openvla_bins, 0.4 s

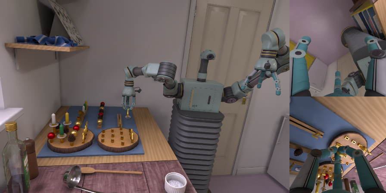R -110 80 1152, -7 98 19, 18 19 -96, 2, tips 0 -10 145, 8 5 146, -7 4 146. L 572 -41 880, -8 96 27, -100 -8 -1, 142, tips 0 82 147, 71 -41 147, -71 -41 147. Base. Camera 568, 8 -96 -27

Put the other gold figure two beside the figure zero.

142 156 88 123 128 128 18 128 128 128 128 128 128 128 128 128 128 128 128 128 128 128 255 128 128 128 128 128 128 128 128 128 128 128 128
